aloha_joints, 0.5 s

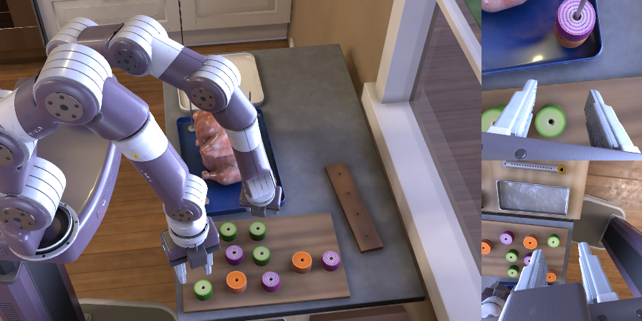R joints 3 2 35 119 0 23 60, 335 -204 1134, 0 0 -100, -89 -45 0, 40. L joints -19 69 24 72 -50 29 -29, 456 141 881, 4 38 -92, 100 -9 1, 57. Torso joints 905. Base. Camera 465 -837 2195, -4 65 -76, 100 7 0
[-0.331, 1.206, 0.425, 1.256, -0.878, 0.510, -0.501, 0.61, 0.052, 0.043, 0.612, 2.073, -0.001, 0.407, 1.054, 0.43, 0.905, 0.000, 0.000, 0.000]

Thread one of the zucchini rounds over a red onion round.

[-0.422, 1.291, 0.363, 1.186, -0.720, 0.562, -0.520, 0.61, 0.053, 0.043, 0.612, 2.074, 0.002, 0.406, 1.050, 0.43, 0.905, 0.000, 0.000, 0.000]
